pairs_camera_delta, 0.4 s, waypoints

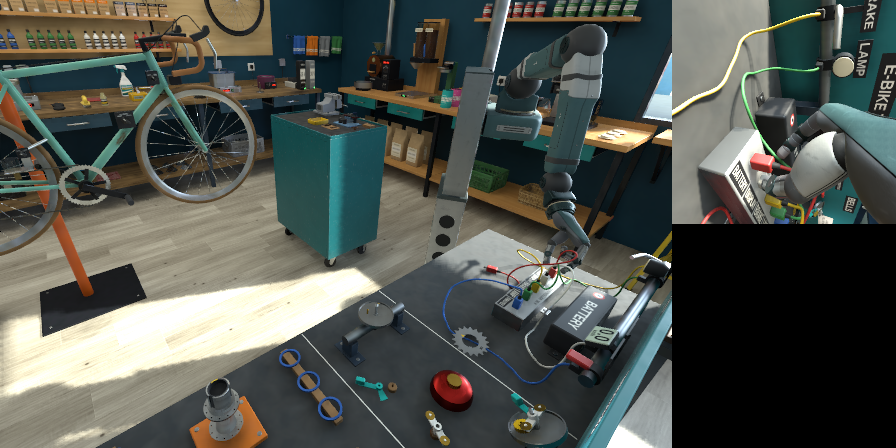R 581 107 894, -57 82 0, 59 41 -69, 16, tips 15 25 125, 15 68 126, 6 44 73. Base. Camera 597, 2 -87 -49

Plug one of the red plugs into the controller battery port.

position x=+1 y=+0 z=-1 rotation rx=-0.2 ry=+0.8 rz=-0.4 grip=-9 thumb thumb_x=+0 thumb_y=+6 thumb_z=+0 index index_x=+0 index_y=-6 index_z=+0 middle middle_x=+0 middle_y=+0 middle_z=+0 | base forward=+0 left=+0 turn_left=+0.0
